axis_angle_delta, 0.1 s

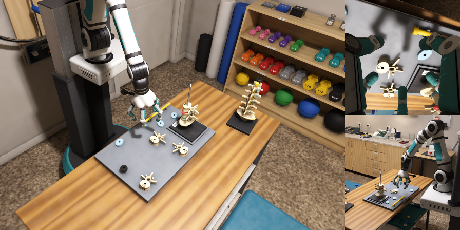R 450 -109 127, 11 12 -99, 69 70 16, 93, tips 0 -58 146, 51 -16 146, 31 42 146, -31 43 146, -51 -16 146. Base. Camera 943 -790 921, -35 65 -68, 84 54 8

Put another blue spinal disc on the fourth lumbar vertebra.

position: -1.5 -5.2 -1.4; rotation: -0.17 0.11 0.98 17.0; gripper: 8.4; thumb: 0.0 0.7 0.0; index: -0.5 0.1 0.0; middle: -0.3 -0.4 0.0; ring: 0.3 -0.4 0.0; little: 0.5 0.1 0.0
base: 0.0 0.0 0.0
